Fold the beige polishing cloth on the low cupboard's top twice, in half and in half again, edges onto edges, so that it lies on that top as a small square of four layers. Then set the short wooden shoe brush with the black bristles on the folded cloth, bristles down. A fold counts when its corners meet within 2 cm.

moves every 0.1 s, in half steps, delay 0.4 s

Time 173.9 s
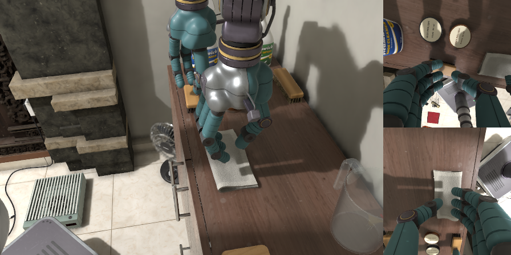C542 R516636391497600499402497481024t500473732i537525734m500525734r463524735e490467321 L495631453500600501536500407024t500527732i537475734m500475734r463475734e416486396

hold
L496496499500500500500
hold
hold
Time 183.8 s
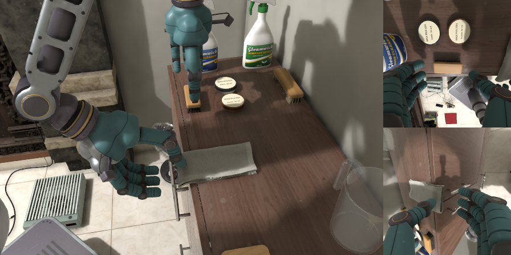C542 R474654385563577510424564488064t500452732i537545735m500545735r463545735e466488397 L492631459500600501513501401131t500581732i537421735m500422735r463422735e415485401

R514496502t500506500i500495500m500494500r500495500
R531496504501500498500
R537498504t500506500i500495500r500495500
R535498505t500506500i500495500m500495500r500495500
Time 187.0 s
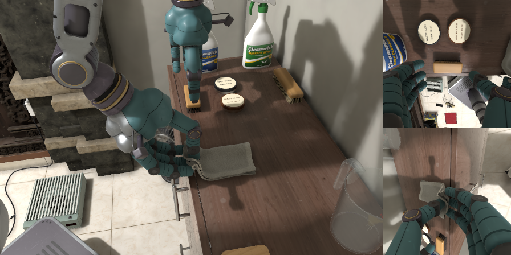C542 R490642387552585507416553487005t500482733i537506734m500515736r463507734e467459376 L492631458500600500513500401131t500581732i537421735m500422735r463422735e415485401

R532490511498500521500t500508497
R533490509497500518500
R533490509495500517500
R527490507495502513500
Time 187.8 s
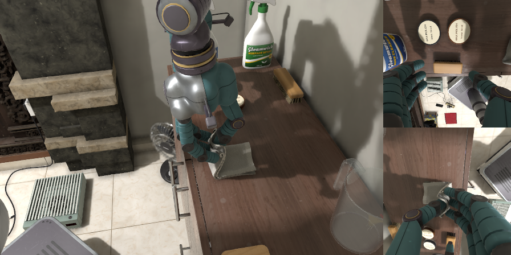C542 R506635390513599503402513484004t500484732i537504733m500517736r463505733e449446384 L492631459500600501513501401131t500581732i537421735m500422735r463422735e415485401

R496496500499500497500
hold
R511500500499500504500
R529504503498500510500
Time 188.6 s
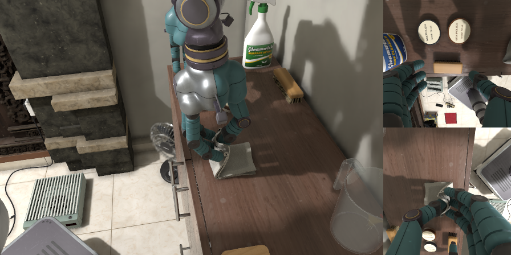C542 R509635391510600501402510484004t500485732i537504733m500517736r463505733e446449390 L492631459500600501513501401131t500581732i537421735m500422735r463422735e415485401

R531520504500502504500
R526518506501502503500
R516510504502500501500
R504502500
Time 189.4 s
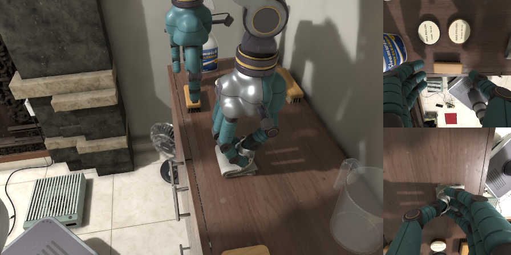C542 R524643393495600498401495485004t500485732i537504733m500517736r463505733e457468395 L492632459500600501513501401131t500581732i537421735m500422735r463422735e415485401

hold
R499496502
hold
hold
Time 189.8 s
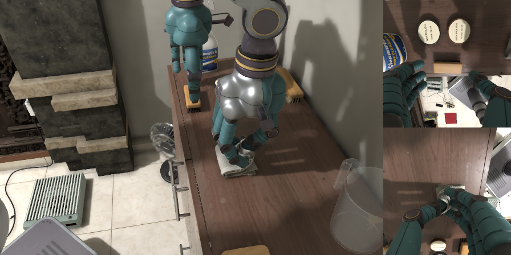C542 R524643392496600499401496484004t500485732i537504733m500517736r463505733e458467394 L492631458500600501513501401131t500581732i537421735m500422735r463422735e415485401

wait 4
R486488497500502500500
R476482495
R469482492501504498500
R471490492500506500500
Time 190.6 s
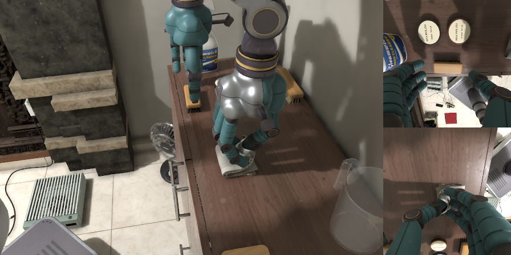C542 R524643393496600499401496484004t500485732i537504733m500517736r463505733e457467394 L492632459500600501513501401131t500581732i537421735m500422735r463422735e415485401

R487502495499506502500
R506512500499504504500
R511510500
R503502499
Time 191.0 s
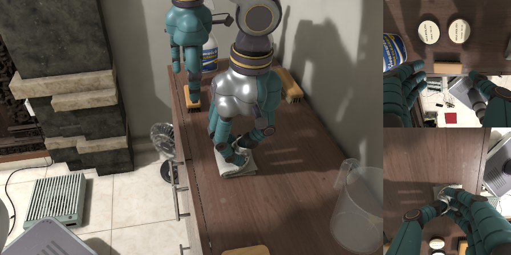C542 R521641392497600499401497486004t500485732i537504733m500517736r463505733e455463394 L492632459500600500513500401131t500581732i537421735m500422735r463422735e415485401

hold
hold
hold
hold
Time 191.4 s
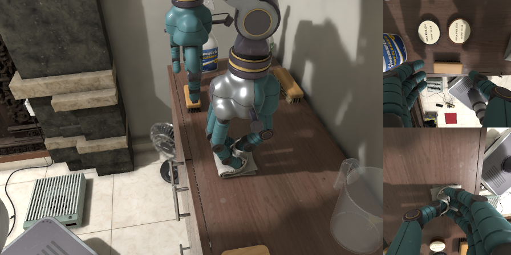C542 R521643392495600499401495489004t500485732i537504733m500517736r463505733e456466395 L492632459500600501513501401131t500581732i537421735m500422735r463422735e415485401

Rt500503498i500504501m500494497r500504501
Rt500485501i500522503m500511499r500522503
Rt500467501i500537502m500524499r500536502
Rt500462500i500541500m500525499r500540500
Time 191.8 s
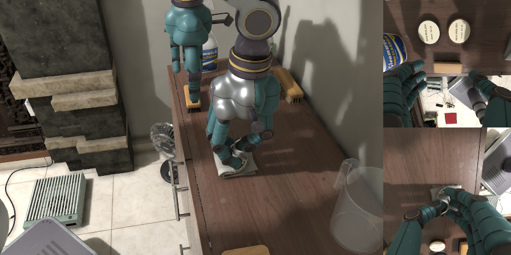C542 R520643391495600499401495489004t500485732i537504733m500517736r463505733e456466394 L492631459500600501513501401131t500581732i537421735m500422735r463422735e415485401

Ri500527499m500526499
Rt500486499i500515499r500515499
Rm500509500
Rr500502500
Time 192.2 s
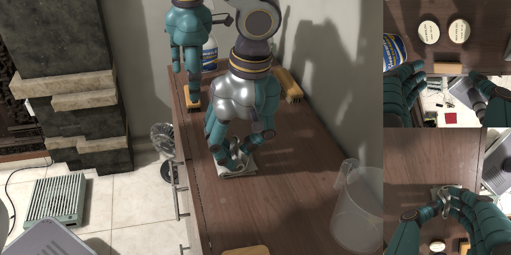C542 R520643392495600499401495489027t500472732i537524735m500527735r463525735e456466394 L492632459500600501513501401131t500581732i537421735m500422735r463422735e415485401

hold
hold
hold
hold
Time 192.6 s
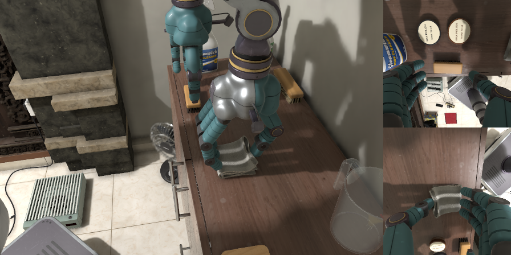C542 R520643392495600499401495489078t500445732i537552734m500552734r463552734e456466394 L492632459500600501513501401131t500581732i537421735m500422735r463422735e415485401

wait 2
R500490500
R504480500501500496500
R506472500502502494500
R504470500500502494500
R499466502501500492500
R496460500501500492500
R490460498501500492500
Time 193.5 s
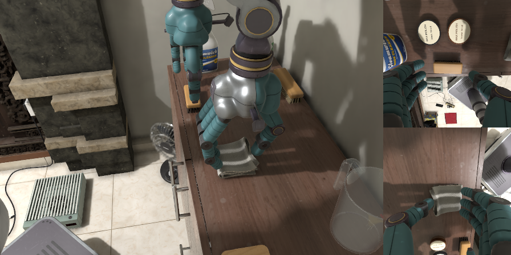C542 R521642392496600499401496489079t500445732i537552734m500552735r463553734e456464394 L492632459500600501513501401131t500581732i537421735m500422735r463422735e415485401

R490464498500500494500
R490474498
R496486500
hold
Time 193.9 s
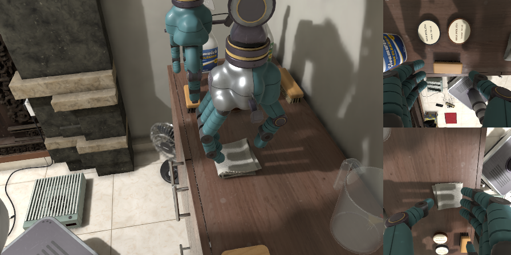C542 R522635392502600501401502490079t500445732i537552734m500552735r463553734e452458392 L492632459500600500513500401131t500581732i537421735m500422735r463422735e415485401

R498498499500500500500
hold
hold
R489494478500502500500
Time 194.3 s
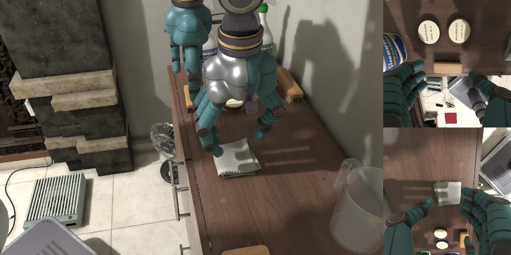C542 R521630392505600501401505490079t500445732i537552734m500552735r463553734e448452391 L492631459500600501513501401131t500581732i537421735m500422735r463422735e415485401

R482490458
R477488435501504498500
R472484420501506498500e519470447
R466484409500508500500e523468438
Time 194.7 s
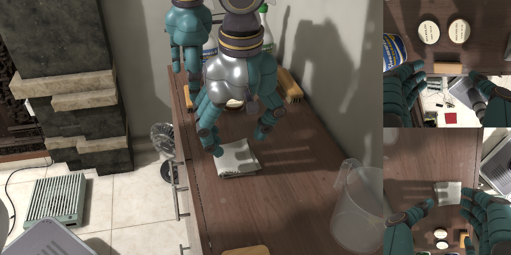C542 R521630392505600501401505490079t500445732i537552734m500552735r463553734e449453391 L492631459500600501513501401131t500581732i537421735m500422735r463422735e415485401

R465484406500508500500e523470438
R467484407500508500500
R467484405499508502500
R465484404499506502500
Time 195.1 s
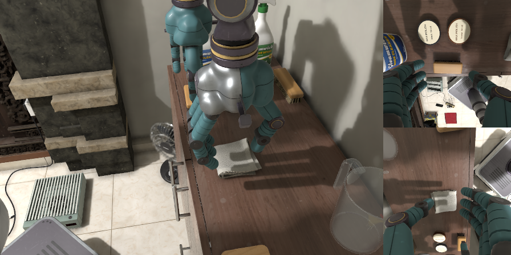C542 R518629381506600501400506492079t500445732i537552734m500552735r463553734e451446382 L492632459500600500513500401131t500581732i537421735m500422735r463422735e415485401

R467484405499506502500
R468486409499508502500 L496506500500500500500
R470488419499508502500 L496516500
R477490439 L494522500e509530504
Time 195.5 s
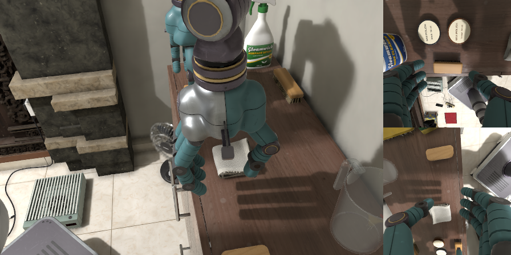C542 R510625358507600501400507499079t500445732i537553734m500552735r463553734e455437365 L492632459500600500513500401131t500581732i537421735m500422735r463422735e415485401

R485492457497504501500 L496518500e506524500
R489496478 L496510500e505518504
Le502510505
hold
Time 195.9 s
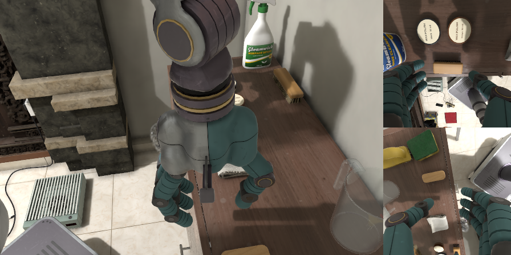C542 R503623339507600502400507504079t500445732i537553734m500552735r463553734e457431347 L491634459499600500513500401131t500581732i537421735m500422735r463422735e415487402

R498496499
R498496499500500500500
R498496499 L496500499
L496506499498502499500
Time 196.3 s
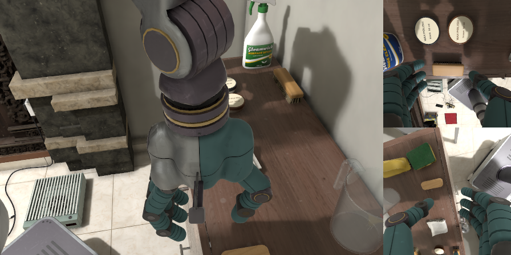C542 R501622333507600501400507505079t500445732i537553734m500552735r463553734e457430343 L491637459500600500513500401131t500581732i537421735m500422735r463422735e416489402

L496508500
L497508501
L498508499
L496508499
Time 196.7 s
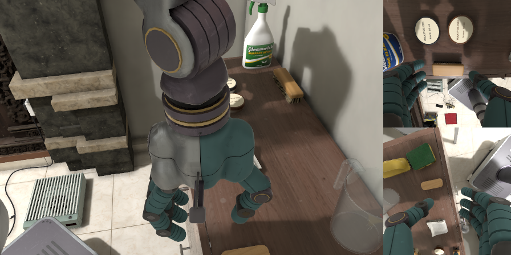C542 R501622333507600501400507505079t500445732i537553734m500552735r463553734e457430344 L491637459500600500513500401131t500581732i537421735m500422735r463422735e416489402

L496506499
L498506499
L498508499
L498508499
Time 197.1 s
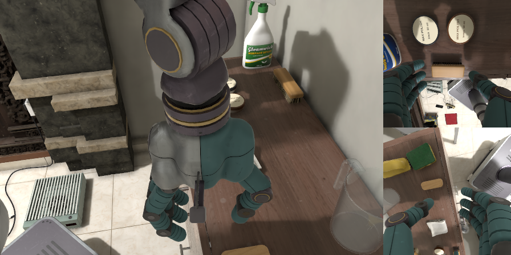C542 R501622333507600501400507505079t500445732i537553734m500552735r463553734e457430344 L491640459500600499512499401131t500581732i537421735m500422735r463422735e416491403

L498508499
L498506499
L496504500
hold
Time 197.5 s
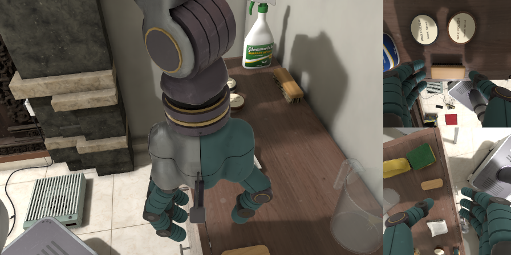C542 R501622333507600501400507505079t500445732i537553734m500552735r463553734e457430344 L491642459500600499512500401131t500581732i537421735m500422735r463422735e416492404

hold
hold
Lt500492500i500505500m500505500r500505500
Lt500486500i500511500m500511500r500511500
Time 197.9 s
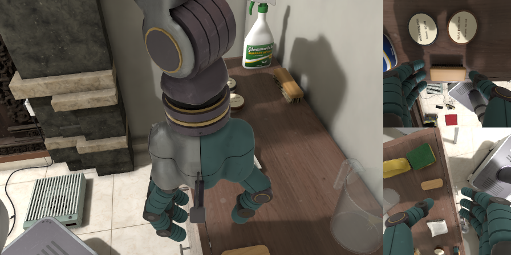C542 R501622333507600501400507505079t500445732i537553734m500552735r463553734e457430344 L491644459500600500512500401131t500581732i537421735m500422735r463422735e416494404

Li500512500m500512500r500512500
Lt500493500i500512500m500512500r500512500
Lt500507500i500499500m500499500r500499500
Lt500504500i500499500m500499500r500499500
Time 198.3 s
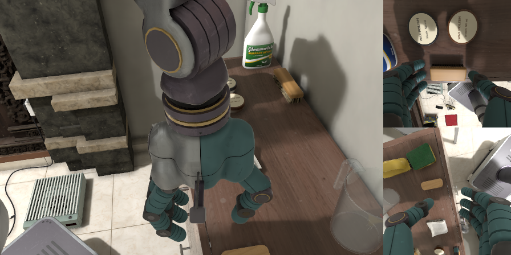C542 R501622333507600501400507505079t500445732i537553734m500552735r463553734e457430344 L491644459500600500512500401129t500580732i537422735m500422735r463422735e416494404

Lt500499500i500500499m500501500r500500499
Lt500490499i500508499m500508499r500508499
Lt500499499i500502500m500502500r500502500
Lt500501500i500505501r500505501
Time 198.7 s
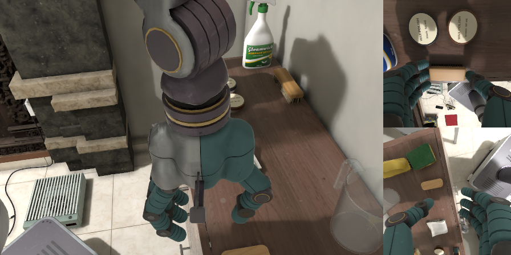C542 R501622333507600501400507505079t500445732i537553734m500552735r463553734e457430344 L491644459500600500512500401112t500573732i537433735m500433735r463433735e416494404

L498496499t500497500i500500501m500502500r500500501
Lt500492500i500503500m500504500r500503500
Lt500489500i500503500m500506500r500503500
hold
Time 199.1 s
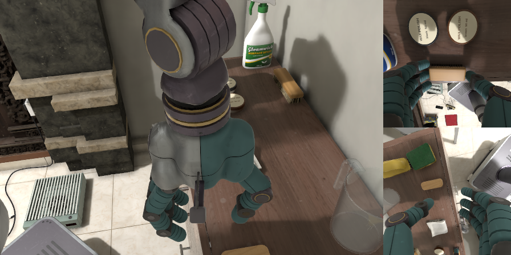C542 R501622333507600501400507505079t500445732i537553734m500552735r463553734e457430344 L491644459500600500512500401107t500570732i537437734m500434734r463438734e416494404

Lt500491499i500505499m500509499r500504499
Lt500491499m500511499
hold
Li500503500r500501500
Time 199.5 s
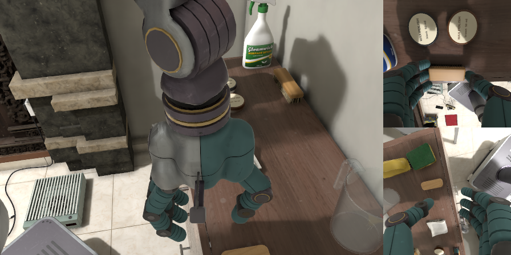C542 R501622333507600501400507505079t500445732i537553734m500552735r463553734e457430344 L491644459500600500512500401106t500568732i537439735m500434735r463440735e416494404

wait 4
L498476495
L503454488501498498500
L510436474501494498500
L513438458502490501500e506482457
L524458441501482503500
